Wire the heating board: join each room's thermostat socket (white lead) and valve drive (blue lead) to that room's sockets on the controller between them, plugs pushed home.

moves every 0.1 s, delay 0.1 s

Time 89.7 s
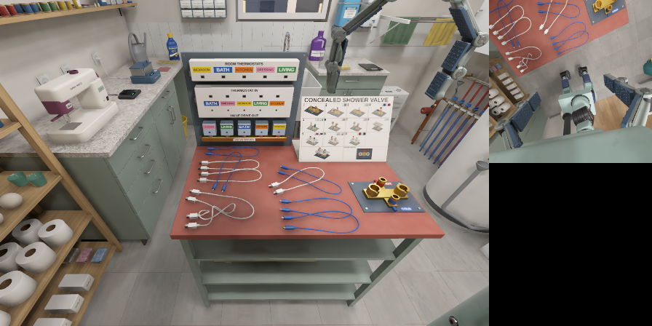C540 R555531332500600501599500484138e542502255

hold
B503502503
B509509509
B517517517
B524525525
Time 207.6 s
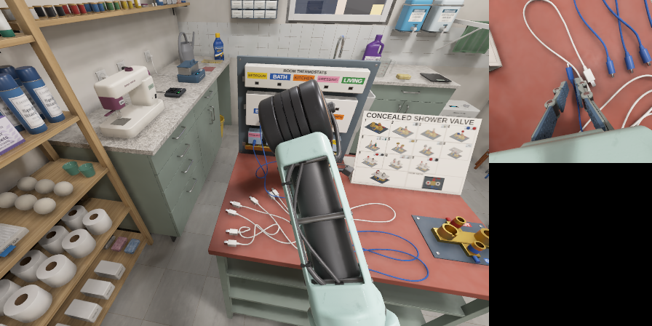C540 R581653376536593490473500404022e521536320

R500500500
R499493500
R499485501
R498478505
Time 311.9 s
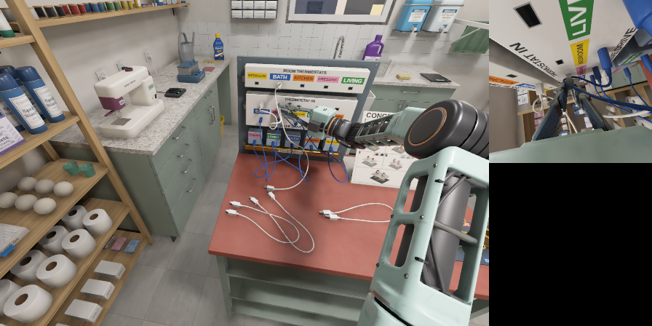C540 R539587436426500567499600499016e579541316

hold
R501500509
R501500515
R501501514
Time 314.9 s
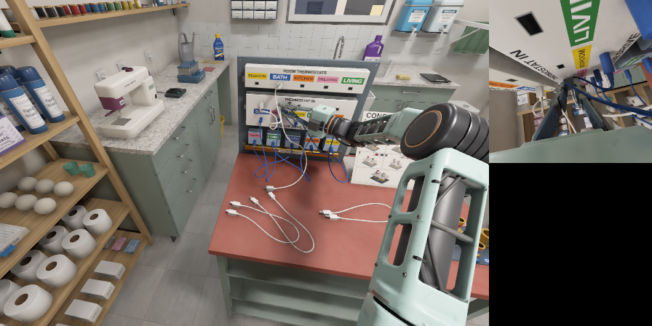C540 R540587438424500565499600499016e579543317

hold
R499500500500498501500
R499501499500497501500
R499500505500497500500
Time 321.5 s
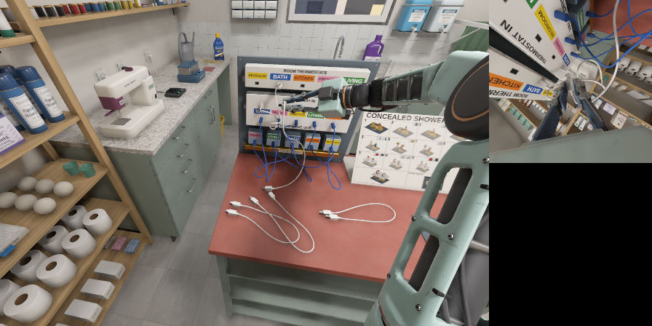C540 R540577421428530562486582444016e576524299

R498521518537490494500
R498519519531492495500
R498514517522494496500
R498510514514496498500
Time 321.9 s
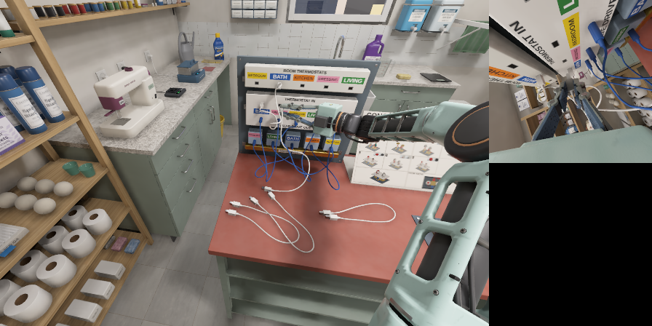C540 R539585429420504560498599490016e588543310

R499504508506499499500
hold
hold
R500500500
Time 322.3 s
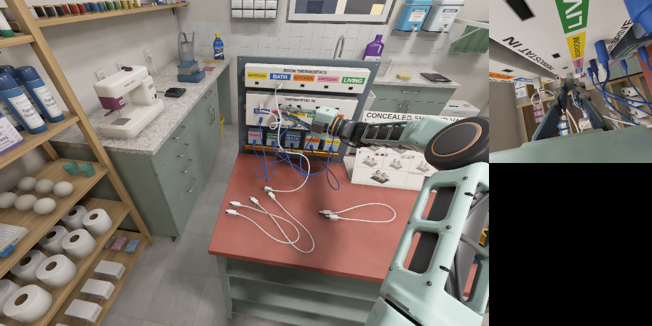C540 R539587432419500559499600498016e589547313

hold
hold
R500499503501502500500
R500499505502505499500
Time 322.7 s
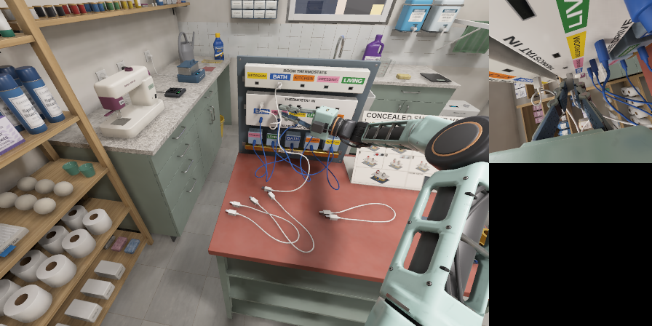C540 R539587432420500559499600498016e589547313

R500499506
R501500506
R502501509
R502501509
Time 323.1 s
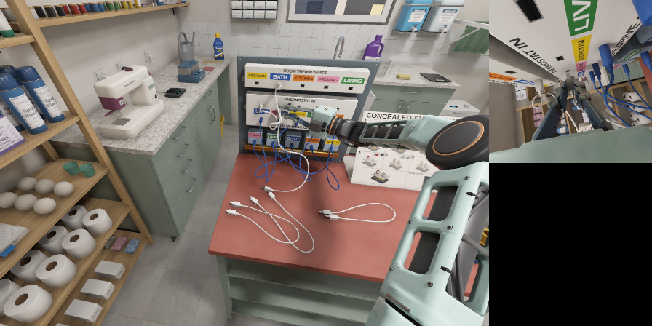C540 R539587435422500562500600500016e588547314

R501500506
hold
hold
R500501502500501500500
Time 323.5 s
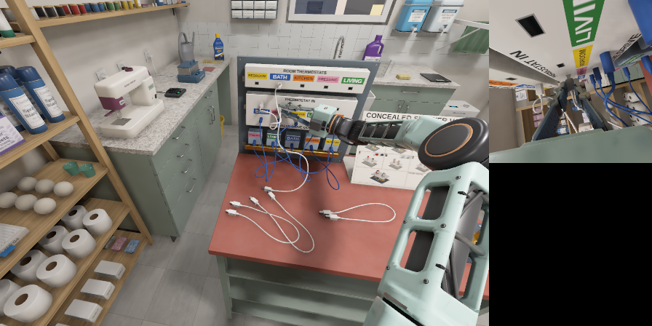C540 R540587437422500562500600500016e588548315

R500501504
R501500511
R501500515
R501501513
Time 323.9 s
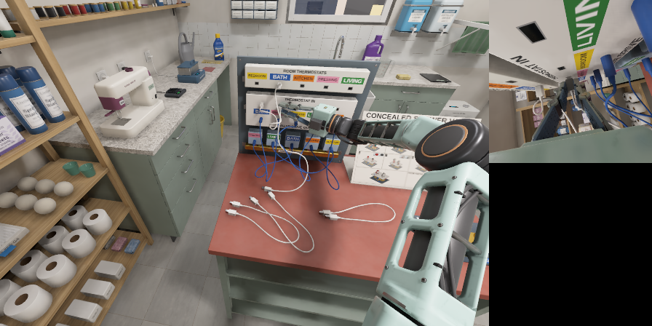C540 R540586439421500561500600500016e587550317

R501501512
hold
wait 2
R500501508
R499501503
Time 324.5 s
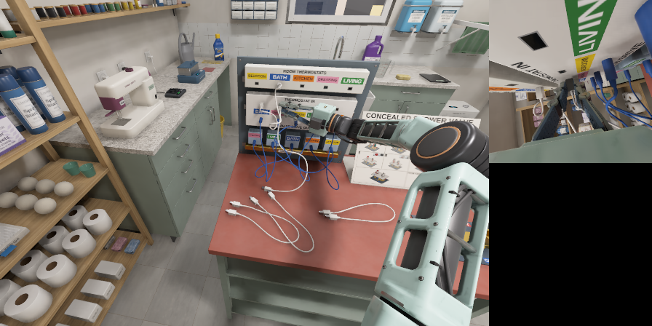C540 R540587440421500562500600500016e587551318

R499501499
hold
R499501499500500500500
hold
hold
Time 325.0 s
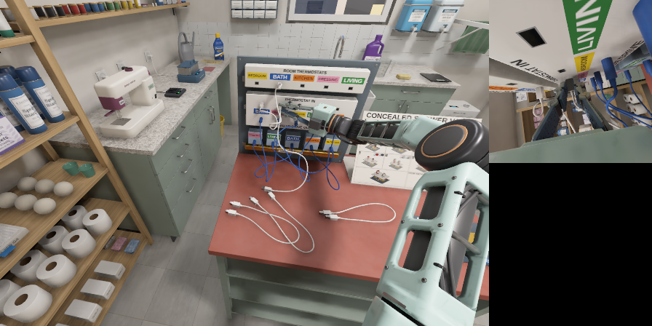C540 R540587439422500563500600500016e588550316

R499500499500500500510
R499500499500500500507
R500500499
hold
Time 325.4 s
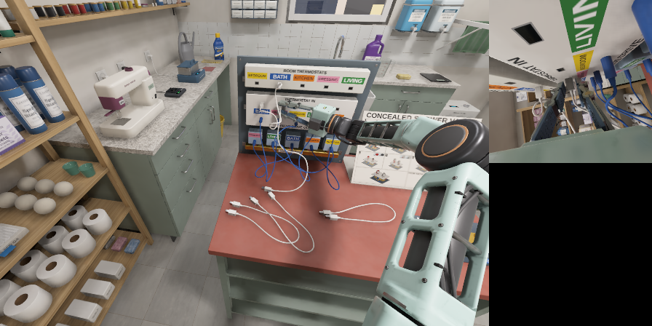C540 R540587439422500563500600500023e588549315

R505500497
R516499489500499499500
R522501477501498495500
R518507463503496488500
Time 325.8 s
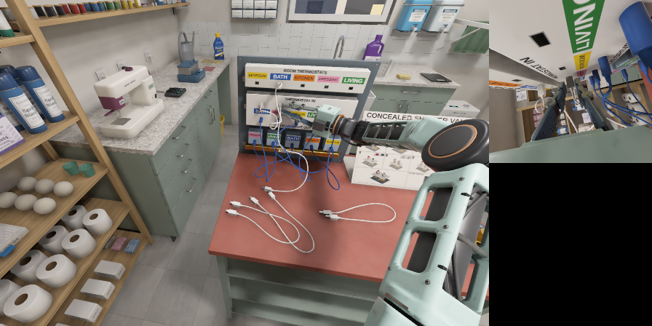C540 R546587431421503562505600502023e590547312

R508513456504494482500
R501517454504493477500
R496518455504492474500
R491520458505491472500
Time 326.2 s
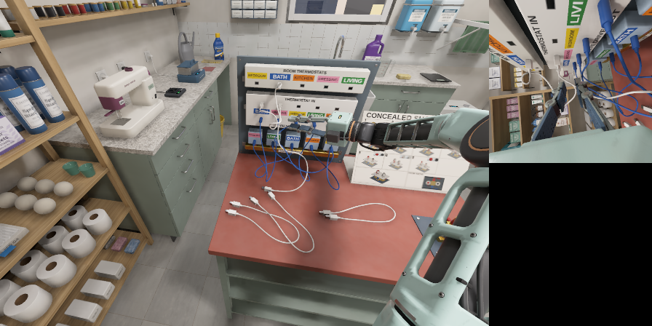C540 R547594414420524556534594509023e588533300

R488523462505490472500
R485526468505490472500
R484529472505491471500
R485531474505491471500
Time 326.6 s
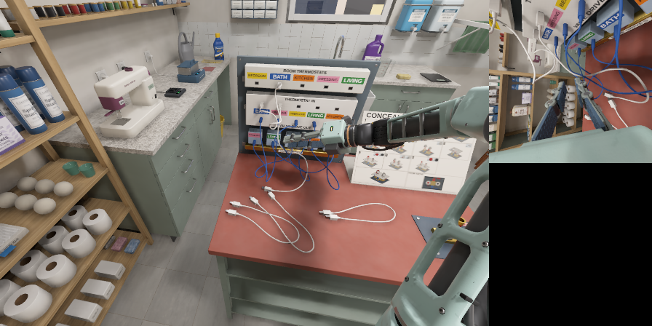C540 R541605399430552549568570523023e577520293

R487532475505491472500
R489535476505492472500
R490537477504492473500
R490538479504492474500
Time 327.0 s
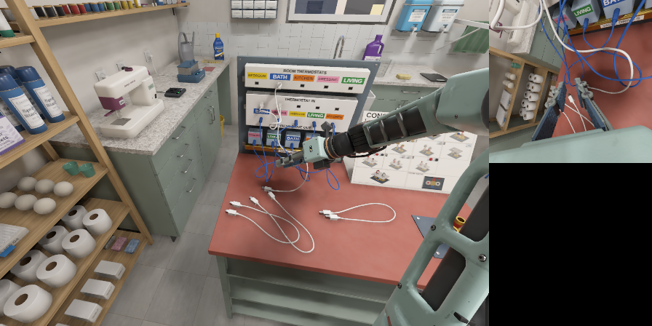C540 R535622387453576546587530539023e566513288

R491539483504493476500
R492538490503494480500
R494536496502496484500
R496531502502497489500
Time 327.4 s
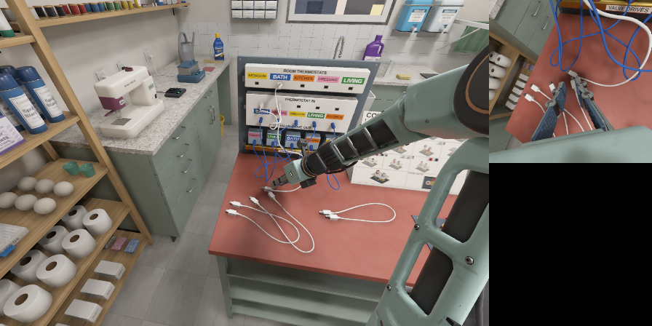C540 R532637383471583547588505547023e561514292

R497522504501498494500
R499511502
hold
hold
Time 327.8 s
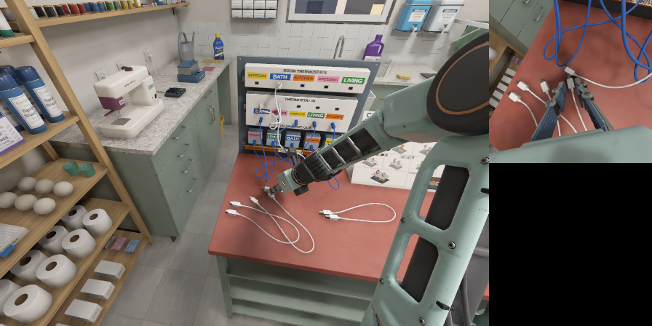C540 R531643384474584547587500548023e561516296

hold
R498512501499501499500
R496522503
R496524505
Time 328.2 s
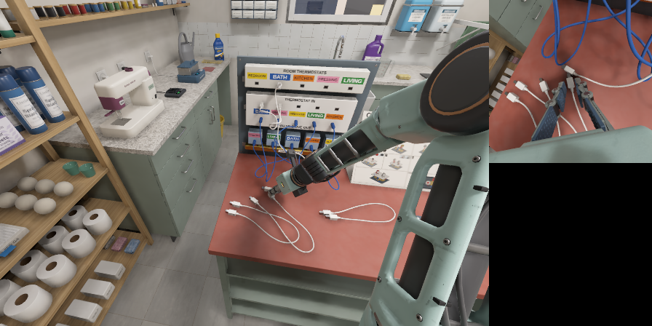C540 R531648385475585546588500548023e562519300

R498518504500501500500
R499510502
hold
R500502500
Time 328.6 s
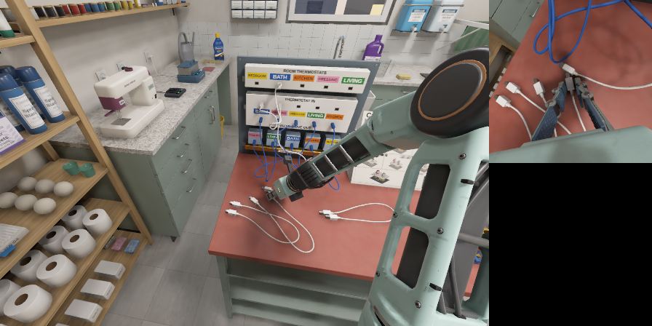C540 R530652386475585547588500547023e565522304

hold
R500502500500500500490
R500502500500500500490
R500502500500500500490
hold
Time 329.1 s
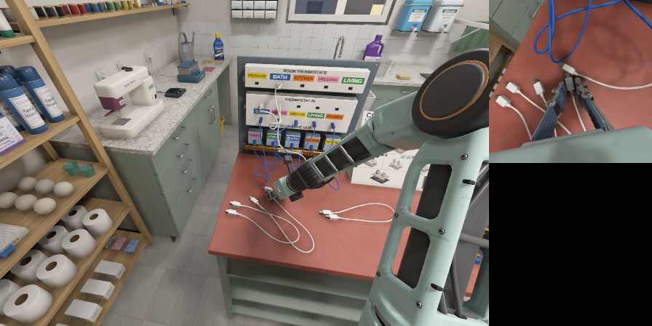C540 R530652386475585547588500547023e565523304

hold
hold
R500502500500500500482
hold
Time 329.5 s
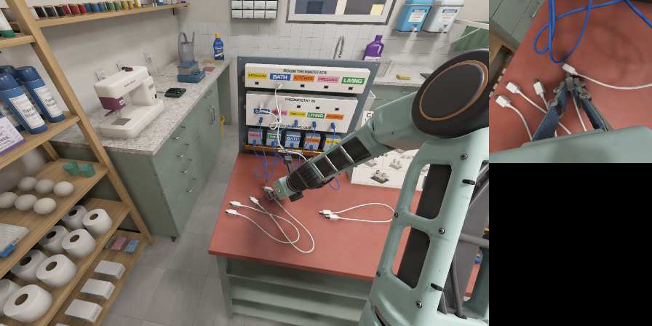C540 R530652386475585547588500547017e565523304

hold
hold
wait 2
R503489487
R506476475
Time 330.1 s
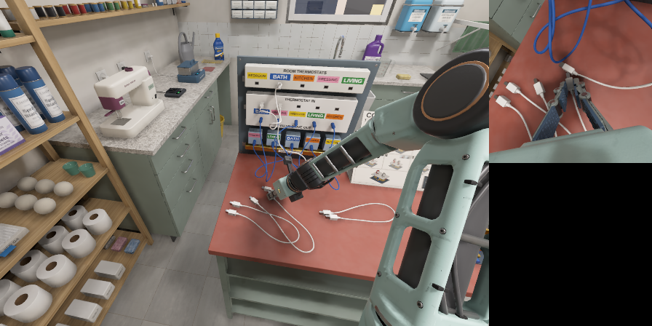C540 R530652385475585547588500547016e566521301

R509468475
R511468485500501501500
R512462502499502506500
R514456516497504512500e489489483
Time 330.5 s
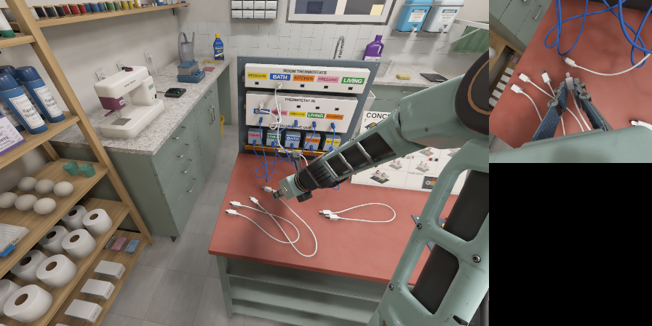C540 R535636378473584548589502545016e562511287

R514455522496506519500e501497493
R512458523496507524500e515504499
R512461522497508527500
R512463522497509529500
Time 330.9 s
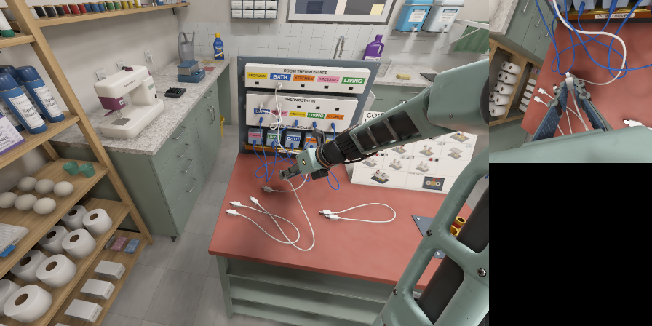C540 R540619386455577546588530537016e565512285

R512465523496510530500
R512468524496510530500
R512470526496510530500
R512471528496510531500
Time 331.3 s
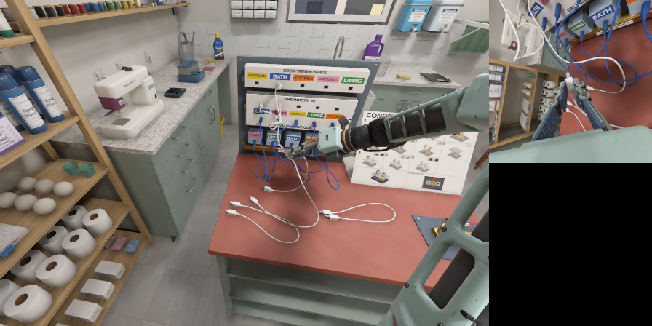C540 R546603398431552550567571519016e577519290

R512473531496510531500
R512474533496510530500
R513475535496510529500
R513476536496510527500
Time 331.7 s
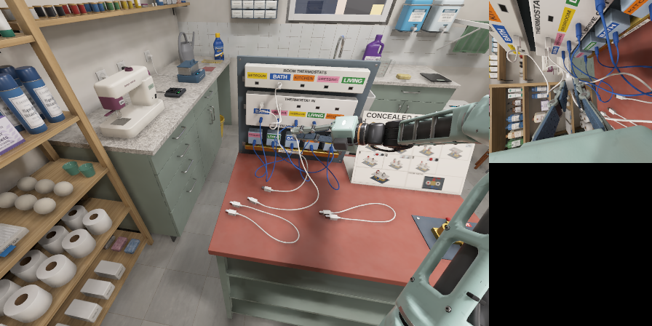C540 R550592410422526557536593507016e589531297

R512478536497508523500
R510483533498506519500
R507497527498505513500
R505509519499504507500
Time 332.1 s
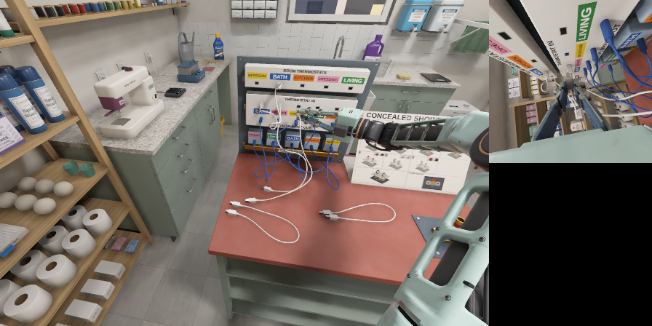C540 R556584426424502565503600500016e593542304

R502509510
hold
hold
hold
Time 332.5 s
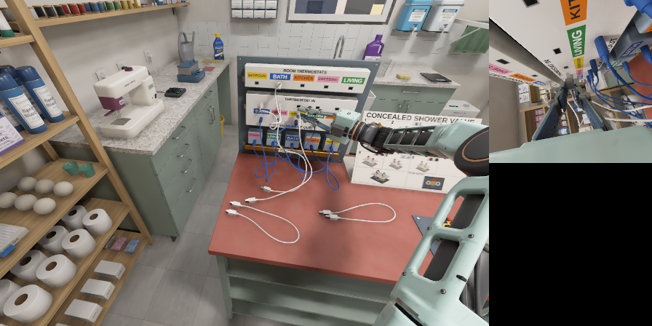C540 R556587428425501566501600500016e594544306

hold
R502500505500500501500
R503500511500501501500
R502501512
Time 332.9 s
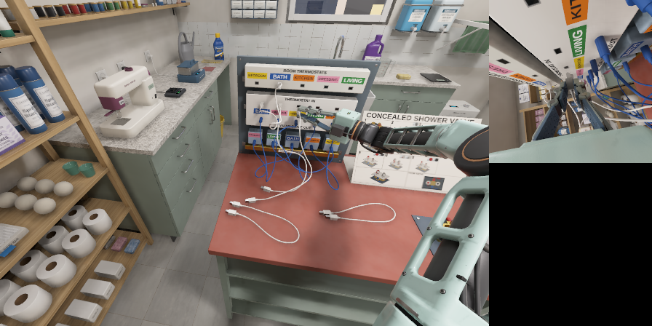C540 R557586431425500567500600500016e594546307

R501500510
R501500506
hold
hold
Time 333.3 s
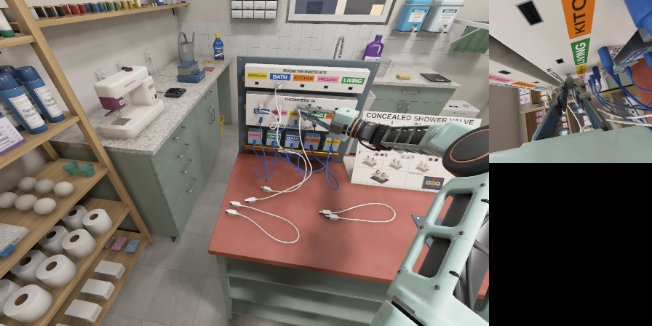C540 R557587433425500567500600500016e594548309

hold
R501500509
R502500515
R502501515
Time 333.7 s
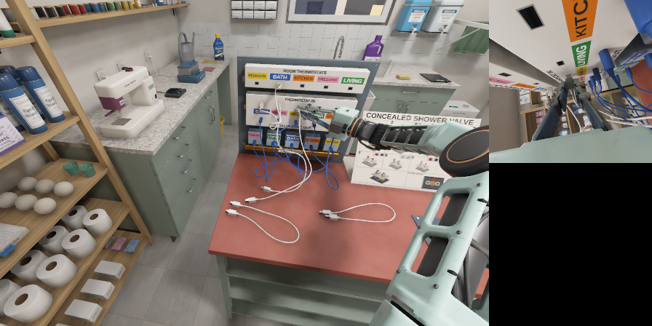C540 R558586435425500566500600500016e593550312

R501501514
hold
hold
hold
